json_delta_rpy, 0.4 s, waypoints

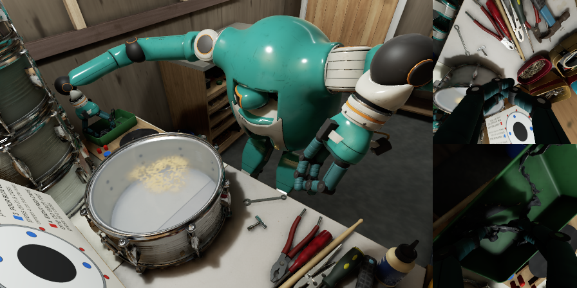R 431 -582 789, -21 14 -97, -82 51 25, 58, tips 0 -41 145, 12 30 145, -12 39 146. L 411 291 1028, 31 -26 -91, 74 67 6, 0, tips 0 -1 139, 12 7 141, -12 1 145. Base. Camera 718 376 1378, -55 -54 -64, -65 75 -7

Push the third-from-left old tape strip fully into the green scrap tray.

{"right": {"position": {"x": -9.1, "y": 3.5, "z": -3.5}, "rotation": {"roll": 0.4, "pitch": 1.4, "yaw": 0.1}, "grip": 0.62, "thumb": {"thumb_x": 0.0, "thumb_y": -7.9, "thumb_z": 1.1}, "index": {"index_x": 0.0, "index_y": 17.1, "index_z": 1.1}, "middle": {"middle_x": 0.0, "middle_y": 7.3, "middle_z": 0.1}}, "left": {"position": {"x": -0.1, "y": -0.5, "z": 0.4}, "thumb": {"thumb_x": 0.0, "thumb_y": 7.6, "thumb_z": 3.0}, "index": {"index_x": 0.0, "index_y": -13.2, "index_z": 6.6}, "middle": {"middle_x": 0.0, "middle_y": -7.3, "middle_z": 3.0}}, "base": {"forward": -0.1, "left": 0.1, "turn_left": 0.0}}
